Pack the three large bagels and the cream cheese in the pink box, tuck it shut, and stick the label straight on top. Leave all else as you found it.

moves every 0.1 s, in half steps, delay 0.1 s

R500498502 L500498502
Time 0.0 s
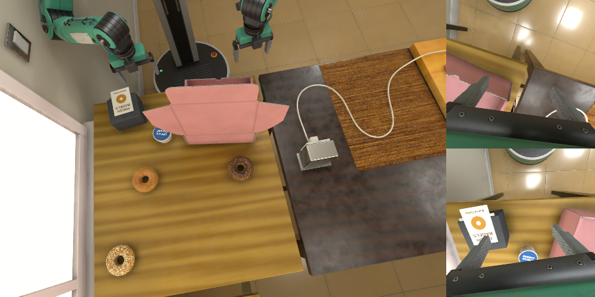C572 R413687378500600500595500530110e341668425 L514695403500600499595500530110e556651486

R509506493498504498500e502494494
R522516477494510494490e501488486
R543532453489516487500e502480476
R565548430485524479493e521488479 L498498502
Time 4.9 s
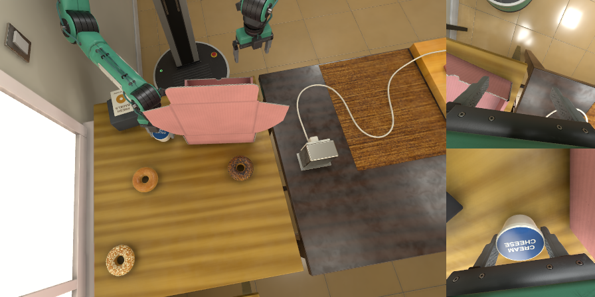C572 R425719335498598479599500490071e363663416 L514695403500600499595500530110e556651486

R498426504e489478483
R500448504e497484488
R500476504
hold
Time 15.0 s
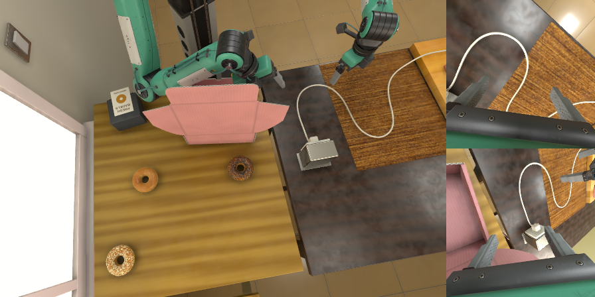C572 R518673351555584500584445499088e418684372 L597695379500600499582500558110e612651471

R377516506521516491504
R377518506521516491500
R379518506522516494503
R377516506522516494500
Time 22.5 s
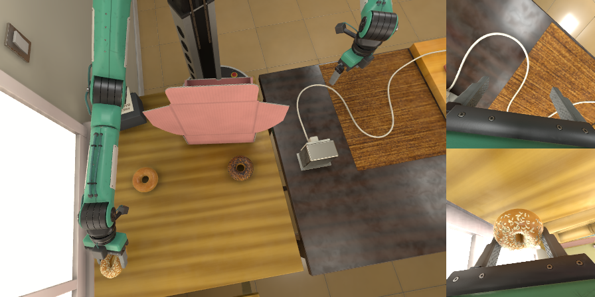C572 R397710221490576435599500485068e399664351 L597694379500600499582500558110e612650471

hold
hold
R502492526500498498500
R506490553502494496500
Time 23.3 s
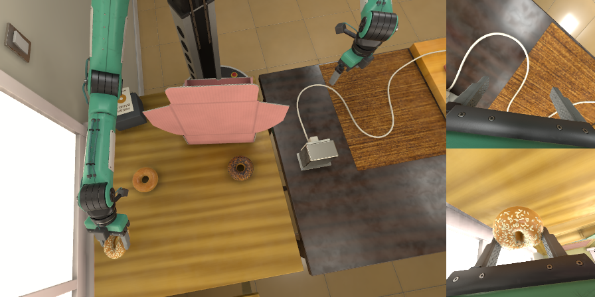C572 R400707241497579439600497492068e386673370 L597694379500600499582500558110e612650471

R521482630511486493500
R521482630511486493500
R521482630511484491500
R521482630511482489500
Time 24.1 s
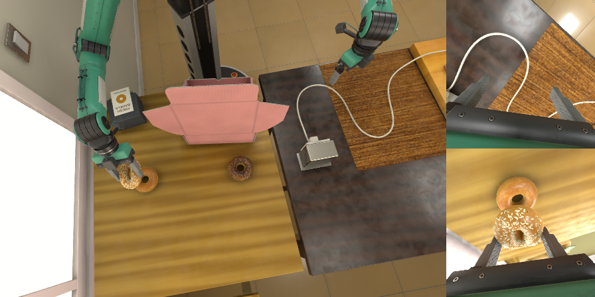C572 R409701296525585454597481517068e368675412 L597695379500600499582500558110e612650471

R525486628507470478500
R529488626504468474500
R540488623502466474500
R554488614498466478500
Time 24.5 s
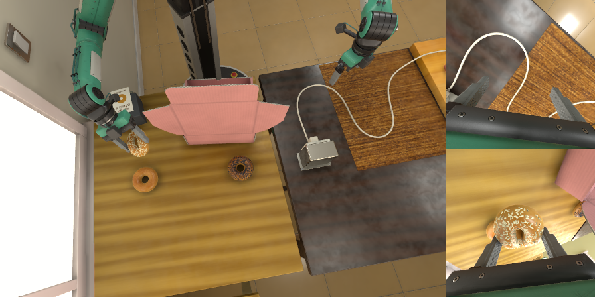C572 R415699323548581465586465537068e366672434 L597695379500600499582500558110e612651471

R578492596491470485500
R601494577487472491500e531510552
R615496552482476499500e539522523
R620498532482482505500e544532501
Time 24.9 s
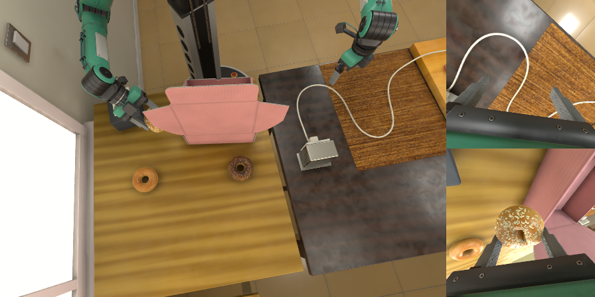C572 R433697342561574472573462557068e371673445 L597695379500600499582500558110e612651471

R621500516481486511500e551540481
R624500506479488513500e562548468
R622500500479488515500e573552459
R622500498481490517500e585552454
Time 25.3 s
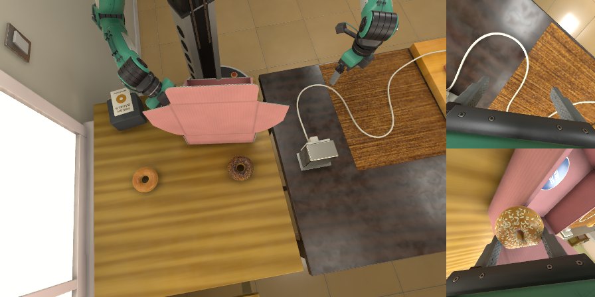C572 R460698345558574467569477569068e384683440 L597695379500600499582500558110e612651471

R623500496481490517500e593548454
R617500496483490517500
R590500498485492513500
R560500500489496509500
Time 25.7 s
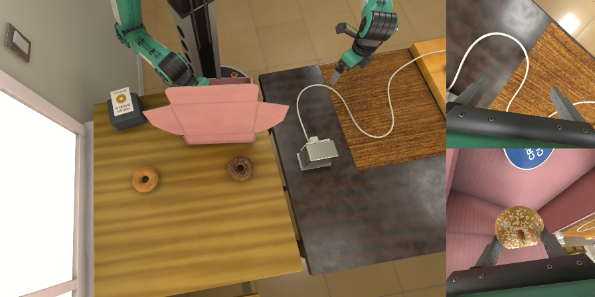C572 R486698344551576460565496576068e403691431 L597695379500600499582500558110e612651471

R526500502
R506498502
hold
hold
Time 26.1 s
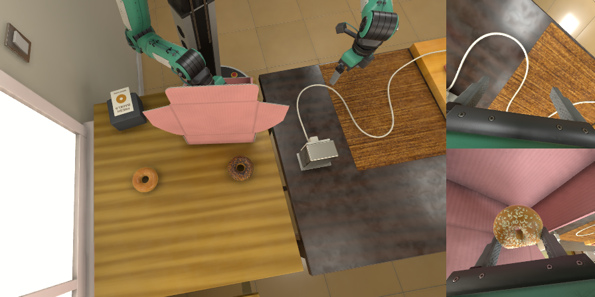C572 R491698344549576458564500577068e406692430 L597695380500600499582500558110e612651471

hold
hold
R496500500
R494502498
hold
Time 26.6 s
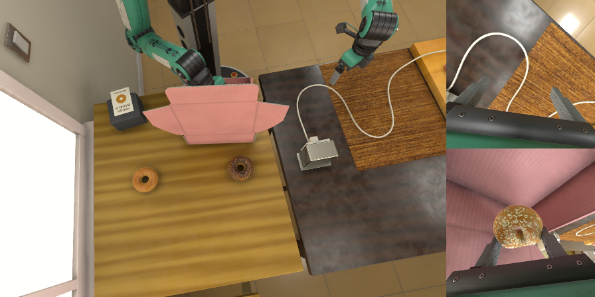C572 R491698344549576459564500577068e406692430 L597695379500600499582500558110e612651471

hold
hold
R506510500
R514526497
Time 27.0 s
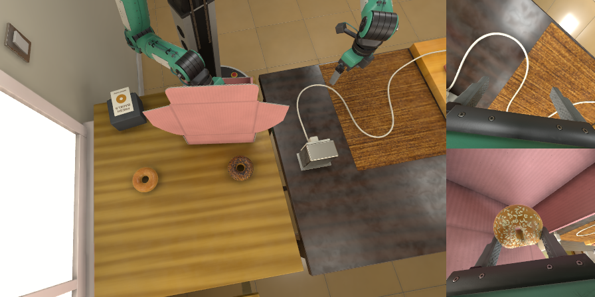C572 R491700343549576459564500577068e406692430 L597695379500600499582500558110e612651471

R525548492
R533564490
R529568492
R520566495
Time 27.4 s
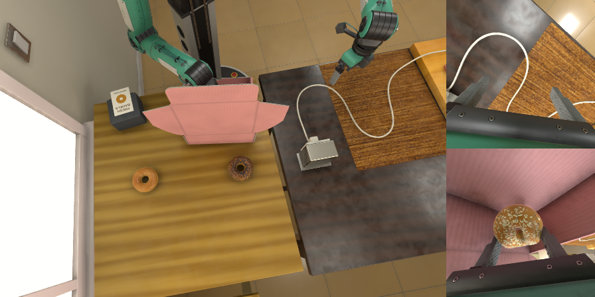C572 R498712341549576459564500577068e409693430 L597695379500600499582500558110e612651471

R508558499
R500550502e503500508
R498534502e502500506
R498520502e502500502
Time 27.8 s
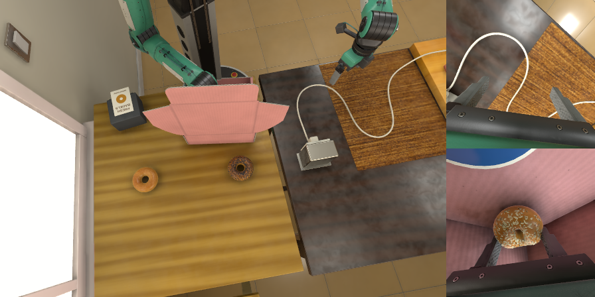C572 R499723341550576458564500577068e409693432 L597695379500600499582500558110e612651471

R498510502e500500498
R498504502500500500536e502500498
Re502500498
R498500500
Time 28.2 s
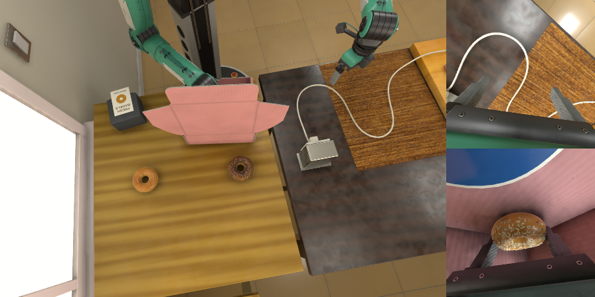C572 R499725341550576459564500577100e409692432 L597695379500600499582500558110e612651471

hold
hold
hold
R498484500
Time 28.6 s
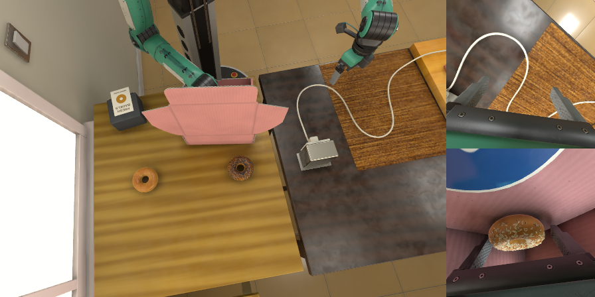C572 R499725341549576458564500577104e409692432 L597695380500600499582500558110e612651471

R498464502 L498498500498502498500
R494436502
R486414505 L496500500496502496500
R473396508 L496500498496502496500
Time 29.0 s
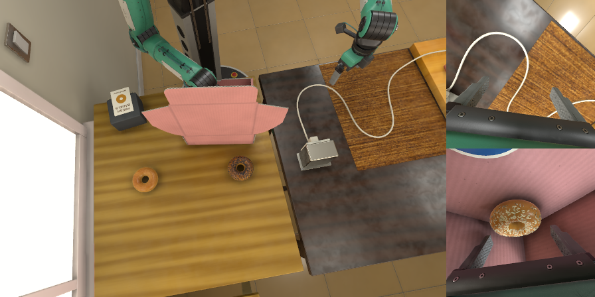C572 R498712341549576458564500577104e409693431 L597695379502600498582500557110e612651472

R457394511e489500483 L496500498496502496500
R427420509506500498500e467494490 L496498498496504496500
R399456505512504497500 L496500500496504496500
R380490500516506497500 L496500500494502496500
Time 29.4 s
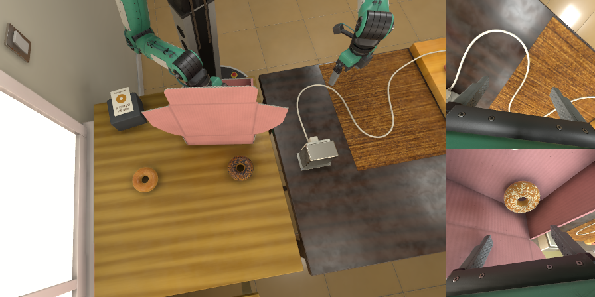C572 R484696343550578461565496576104e401691429 L597695378505600495584499555110e612651472

R376512496518506497506 L496498498494502496500
R374522495518506497500e420464521 L498498498496502496500
R376522494518506497500e428464523 L498500498496504496500
R376522490518506499500e435464516
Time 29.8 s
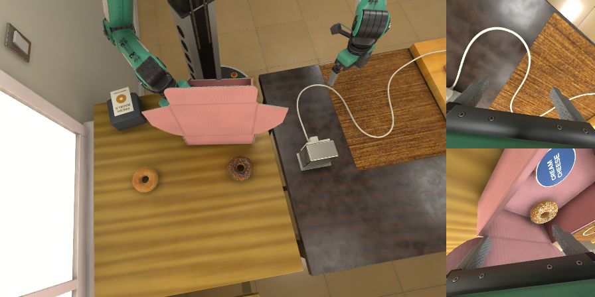C572 R457699342550581470568484572110e383683434 L596695378508599491585498553110e612651473

R377522484516508501500 L498500500496502496500
R380522472514510503500 L498500498496502496500
R385520458514510507500 L496500498496504496500
R398518435509512513500e469488448 L498500498496504496500
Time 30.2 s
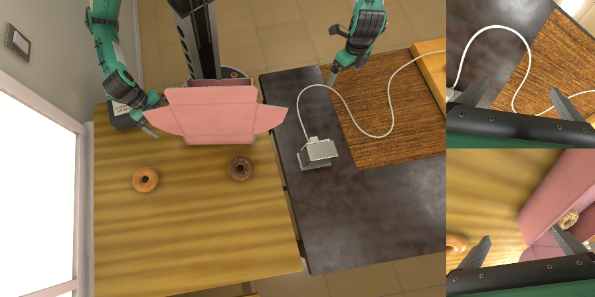C572 R434703337548584476572478566110e374678435 L596696377510599489586497552110e612651473

R416518414503514516500e483498429 L498500498496502496500
R435514395498514522500e490502409 L500500500496502496500
R452512386496514526500 L500500500496502496500
R464514383498518526500 L498500500496502496500
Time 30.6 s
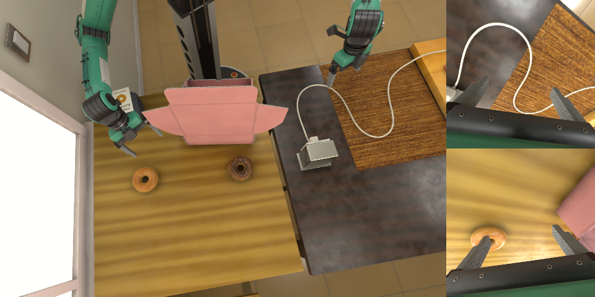C572 R416707314532591473581489557110e369676415 L596696377513598486587495550110e612651474

R469520390500520524500 L498500500496504498500
R480520416505518520500 L498498500496502498500
R490518447505516514500
R496510478 L500498504498500498500
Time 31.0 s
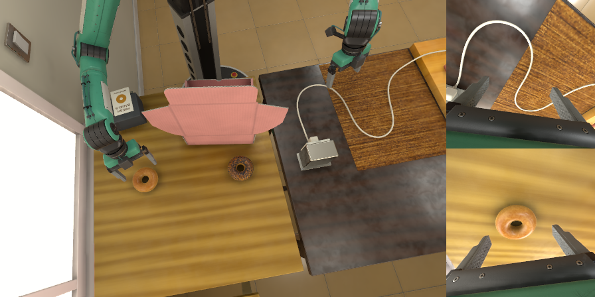C572 R411712295514595473589499545110e371675396 L596696376515598484587495549110e612652475

R500502496500504502500
L500498504
R502496504500500500500
hold
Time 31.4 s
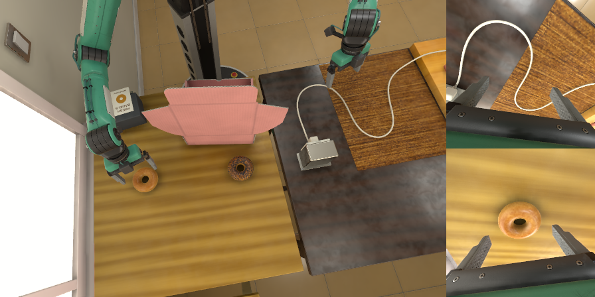C572 R411712294513595473590500544110e372675395 L596696376516597483587494549110e612652475

hold
R502498502
hold
hold
R502498502
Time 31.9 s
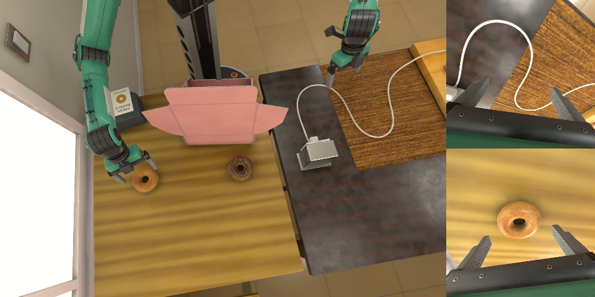C572 R411712294513595473590500544110e372675395 L596696376516597483587494549110e612652475

hold
hold
R500506502
R500518500 L500498504
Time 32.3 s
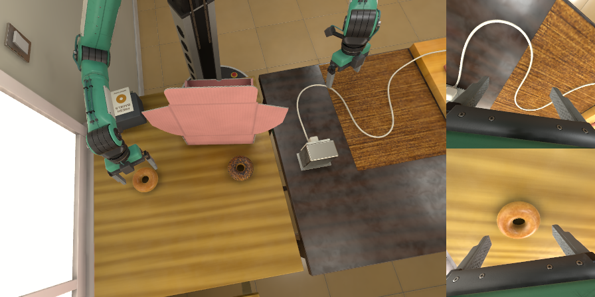C572 R411713294513595473590500544110e372676395 L596696376516597483587494549110e612652475

R502536496
R503548492
R505550490
R505544492
